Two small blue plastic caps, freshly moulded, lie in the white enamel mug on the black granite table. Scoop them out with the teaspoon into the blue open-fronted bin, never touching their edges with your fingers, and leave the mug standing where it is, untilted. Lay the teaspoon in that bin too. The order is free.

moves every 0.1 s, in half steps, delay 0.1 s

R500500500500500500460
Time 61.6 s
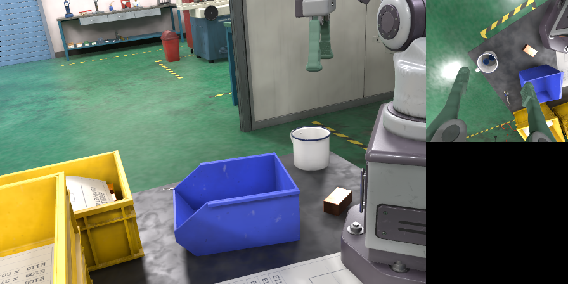C522 R549547456500600500457500410100

R474510500500498500460
R436524498498496498460
R412534495496492496460
R405536494494488494461
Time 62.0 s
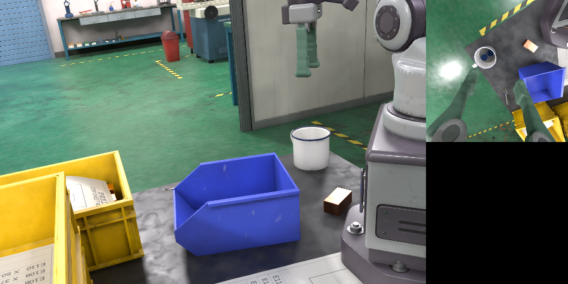C522 R541550456502600498459499409059

R403538494494484492500
R403538494493480488500
R406536496493476486500
R406536496493476486500
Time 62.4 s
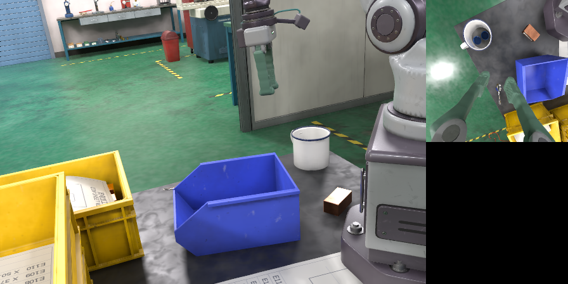C522 R520558454510599494471498404030

R406538496495476484500
R406540496497476484500
R410542495499478484500
R410546497503480486500
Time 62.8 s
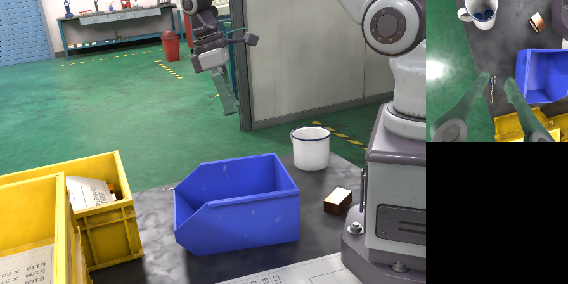C522 R500567453524597494488497401030

R414552497503482488500
R418558497503484490500
R430568498504490494500
R448582499502494498500
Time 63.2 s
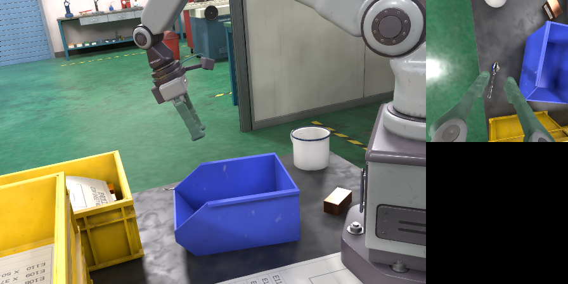C522 R482578453534594500501499400030

R470594500
R488598501
R496574502
R500536502
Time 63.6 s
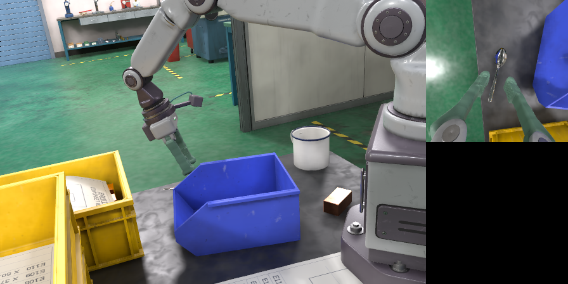C522 R476598452535594500503499400030

hold
hold
R500502500500500500486
R502518498500498500500
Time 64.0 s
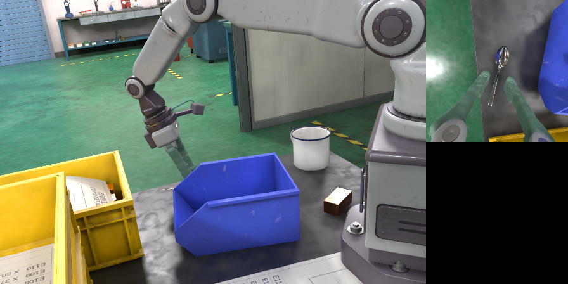C522 R476600452534594501503500400030

R504534496500494500500
R504536496
R500526498
hold
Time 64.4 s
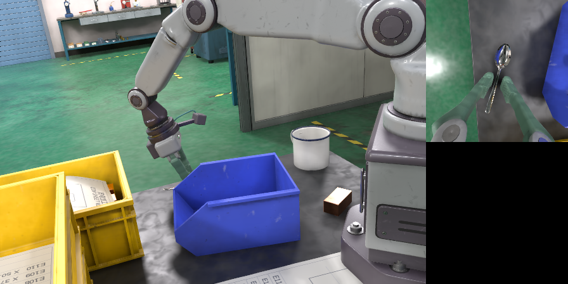C522 R477607452534594501505500400016

R498508500
hold
hold
hold
R498512500
R498514500
R500500500500500500500
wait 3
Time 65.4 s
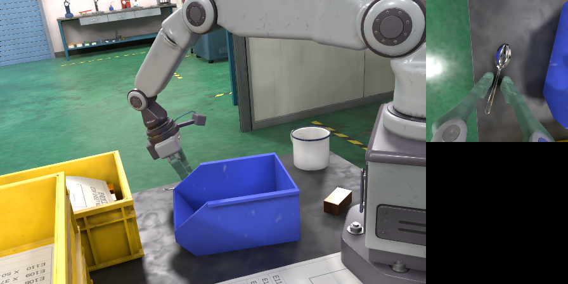C522 R477607452535594501505500400016

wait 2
R498502502502500502500
R498502502502500502492
R498502502500500502492
R500502502500500502485
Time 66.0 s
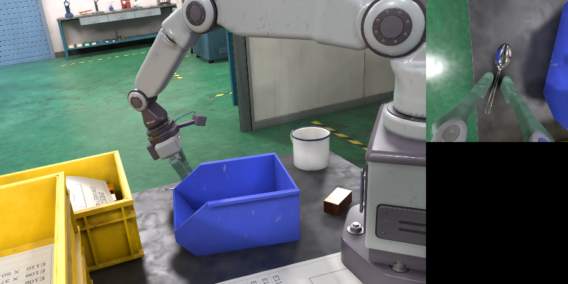C522 R477607452534594502505500400015

hold
R500500500
hold
hold
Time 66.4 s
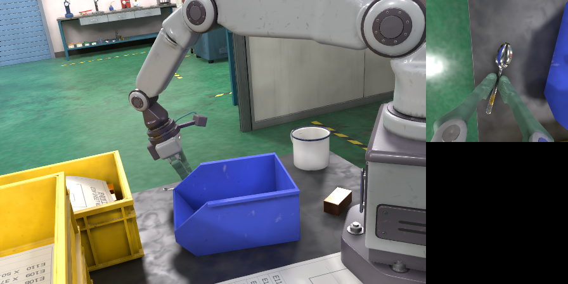C522 R477607452533594502505500400005

hold
R510492503500496498500
R524486507500492498500
R547486515500484500500
R567492520500474500500
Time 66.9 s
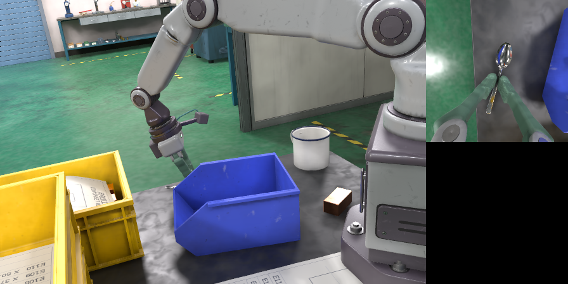C522 R479605453534594503508500400005

R576498523500470500500
R573504522500472500500
R555508515500480498500
R533512508502488498512
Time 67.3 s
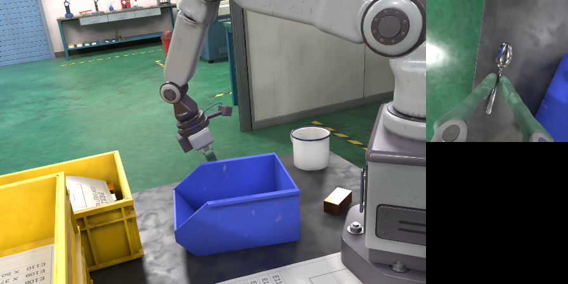C522 R494605457532594510528500404005

R514510505
hold
hold
R502502498
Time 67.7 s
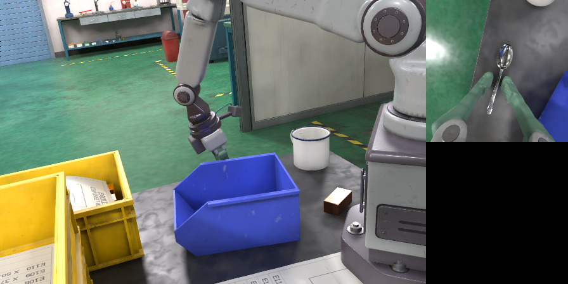C522 R498606459532594512533501406018

hold
hold
R500500498503500488500
R500498498507500478500
R498496498508500473500
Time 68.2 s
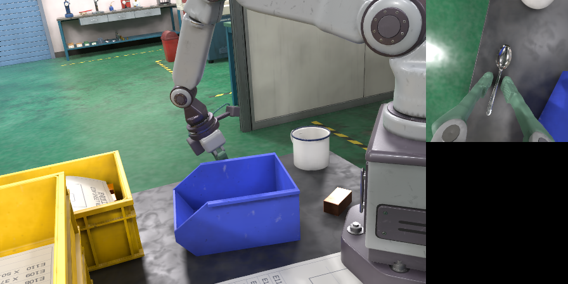C522 R498606458539591514533500406018

R498496498510500473500
R498496498510500473500
R498496498510500471500
R498494498510500471500
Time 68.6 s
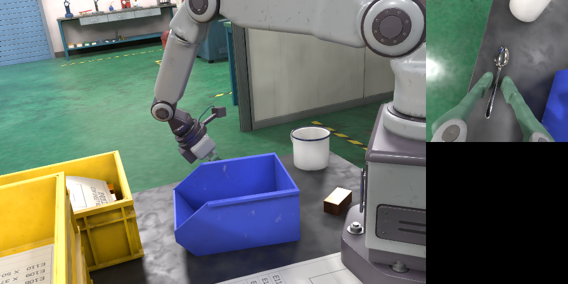C522 R498605458555581520533501406018

R498496498509500475500
R498498500505500484500
hold
hold
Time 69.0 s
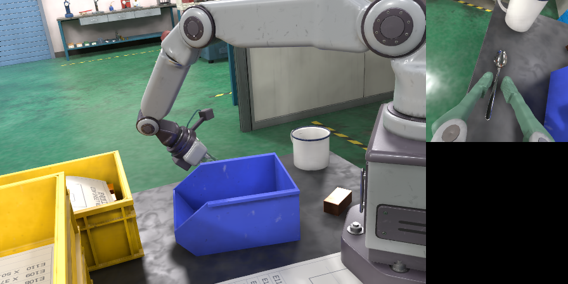C522 R498605458567571524533500406018

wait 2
R500502500
R500504500
R500504500
R500504500
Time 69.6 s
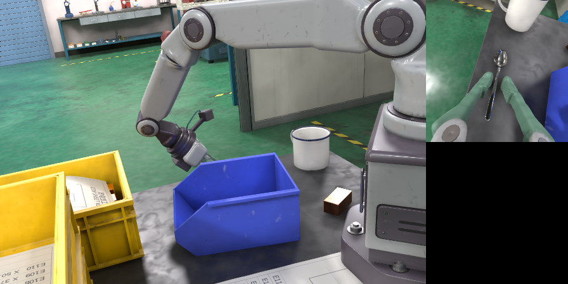C522 R498605458567571524533500406018

R500504500
R500504500
R500500500
hold
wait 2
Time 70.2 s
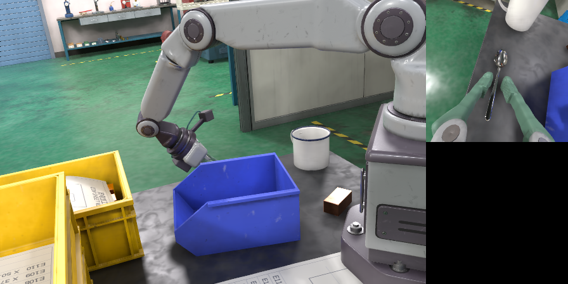C522 R498605458567571524533500406018

hold
hold
R500500500500502500500
R500502500500502500482
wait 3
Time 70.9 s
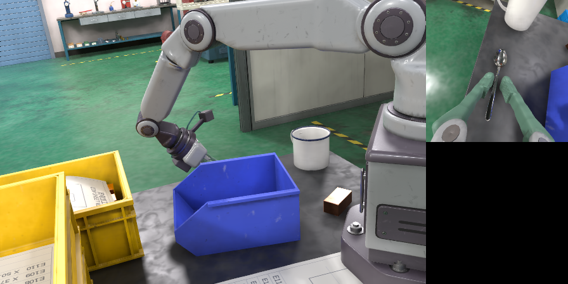C522 R498606458567571523532500405007

hold
hold
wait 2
R502468498494496504500
R504438494489490511500
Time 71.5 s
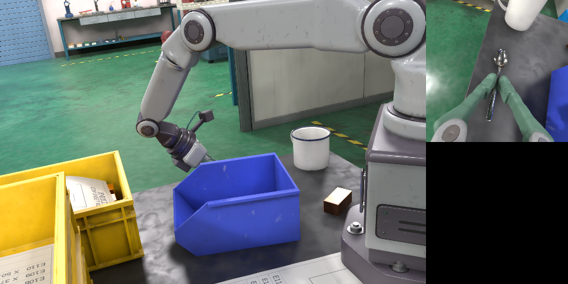C522 R498606458567571523532500405005

R504430492483486517500
R506438492479484519500
R510440493479482519500
R514442493479482519500
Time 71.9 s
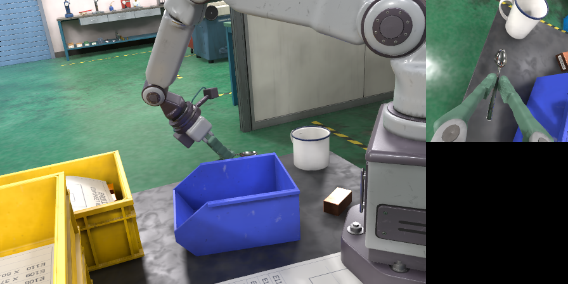C522 R499591456554582520544493410005

R520444495479482519500
R526446498479482519500
R534450502477482519500
R540456504477484519500
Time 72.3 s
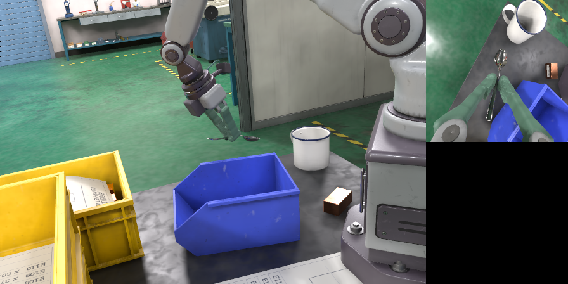C522 R503580455540590514556488418005

R544464505479482519500
R548470505479482519500
R553474507479482519500
R555476509479482521500
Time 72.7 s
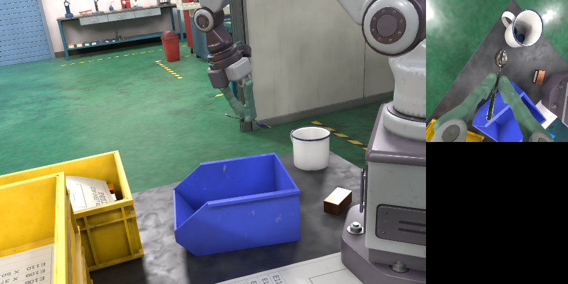C522 R512572456525597503568485428005

R555480511479480521500
R555484513479480519500
R557488513477480519500
R557490513477480519500
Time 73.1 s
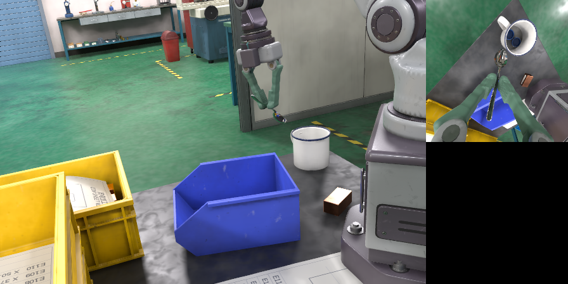C522 R525567459508599488580486442005

R555494513479480519500
R555500515479482519500
R555504515479482519500
R551506515481482519500
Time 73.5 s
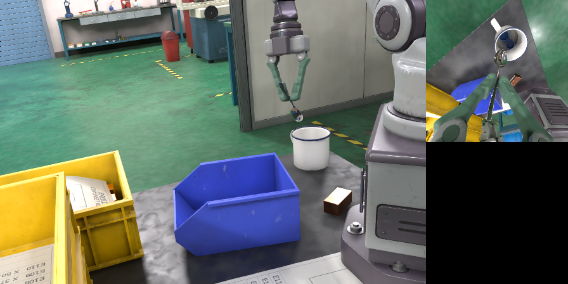C522 R536566462497596474588490454005

R533504510489488513500
hold
hold
hold
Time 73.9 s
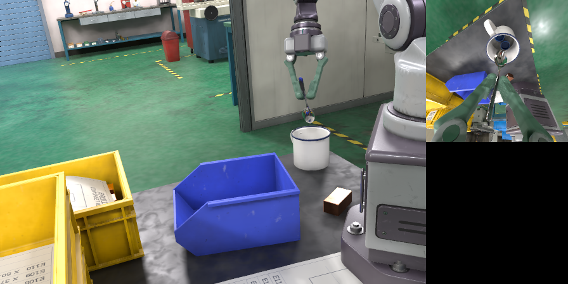C522 R543567464491593465593495462005

R500518502496500504500
R502536506493500510500
R504544508491500513500
R504546508491500513500
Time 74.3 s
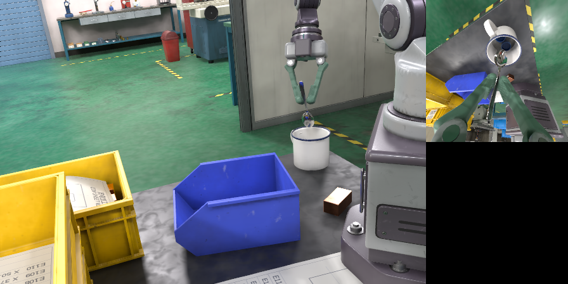C522 R543571464488592462593497463005

R504558508491498515500
R505566510491498515500
R502552506495500510500
R500528502
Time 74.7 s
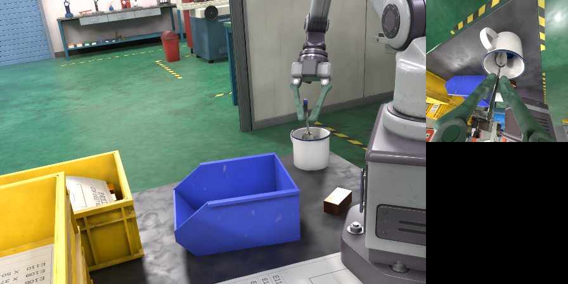C522 R544583466479587455593504464005

R500510500
hold
R500500500
hold
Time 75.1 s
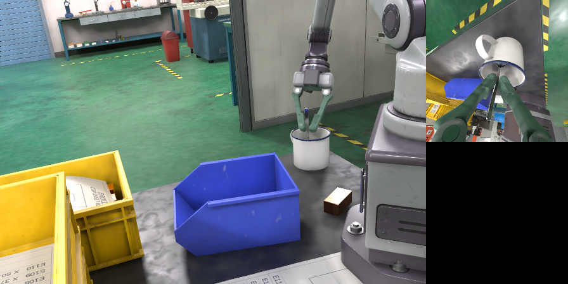C522 R544587466477586454593505463005

hold
R500502500
R500504500
R500504500
R500504500
R500506500
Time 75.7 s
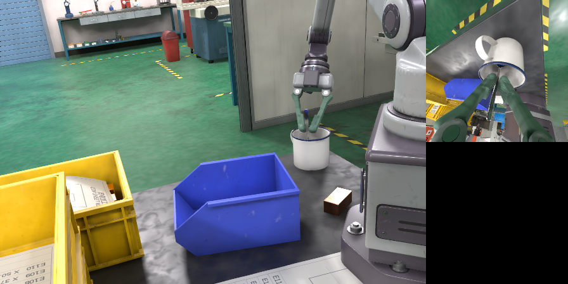C522 R544587466477586454593505463005

R500506500
R500504500
R500504500
R500504500
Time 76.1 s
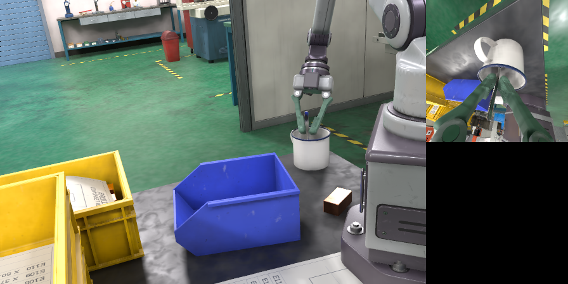C522 R544588466477586454593505463005

R500500500
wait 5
R502498500500494498500
R502496502498488496500
R500494502498486496500
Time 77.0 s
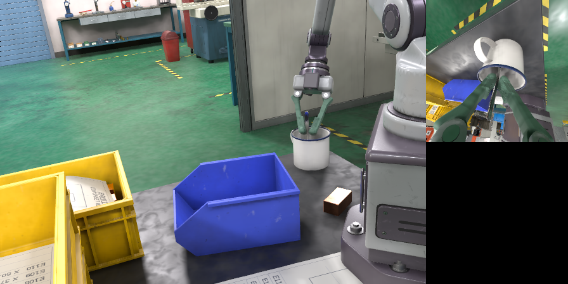C522 R544588466478586454593505465005

R502496500500486496500
R506498502505492490500
R510500505509498485500
R510502505509500485500
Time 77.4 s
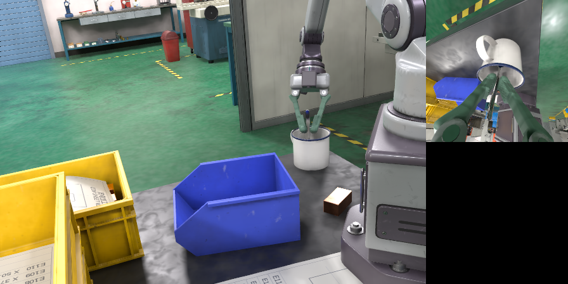C522 R545588467487587453596500473005

R510502505507500490500
R506500506506500494500
R500500506504500498500
R498498502
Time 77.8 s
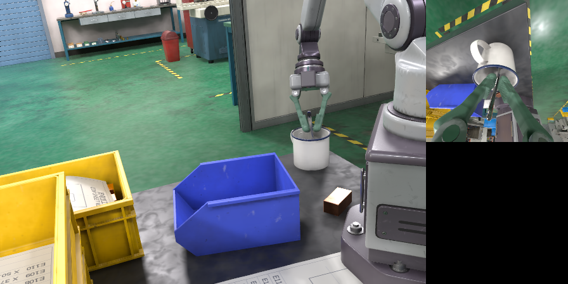C522 R547588468494591458596494473005

R498492500
R498486496498500500500
R498484494492500502500
R496490492486500505500
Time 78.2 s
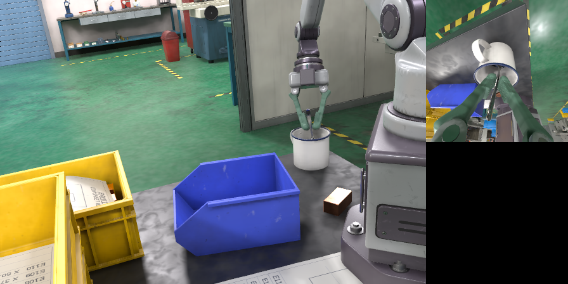C522 R547586468494591458596494473005

R494496492484500507500
R494498492482500507500
R494498492482500507500
R494500492482500507500
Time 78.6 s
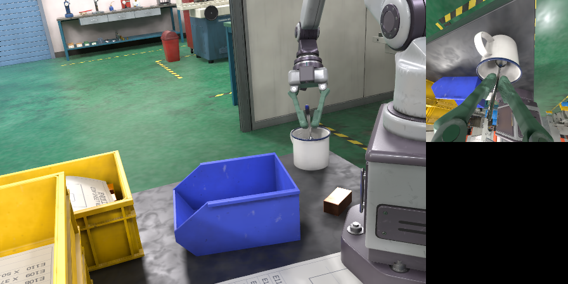C522 R545585466490584447596495474005

R494500492484500507500
R496508496490500505500
R500516498
R504512498
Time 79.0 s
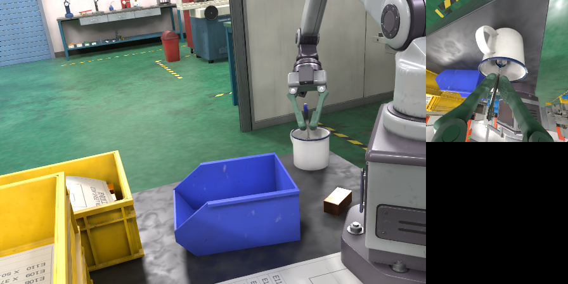C522 R544586465487578439597497474005

R508504496
R508500500
R504500504
R502500506
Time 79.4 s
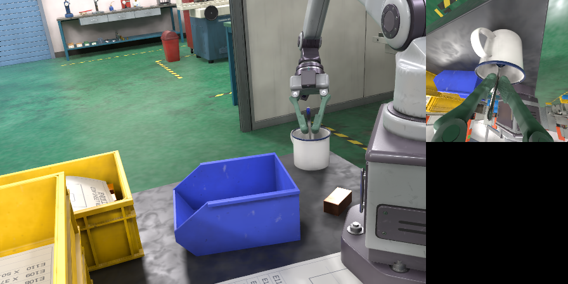C522 R545587464486579440597497474005

R502500508
hold
hold
hold
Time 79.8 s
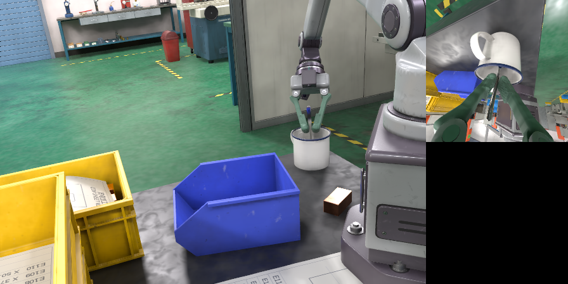C522 R546587466486578439597497474005

R500500498
R500498496
R500492498
R500488500
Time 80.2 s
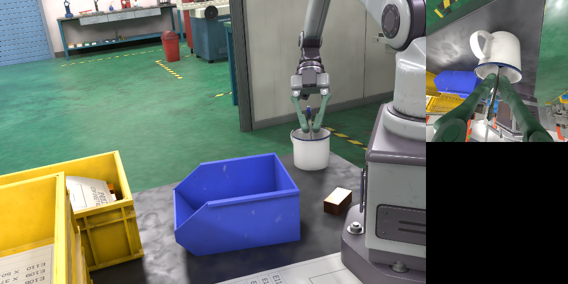C522 R546587465486579440597497474005

R502492504
R504498508
R502500508
hold
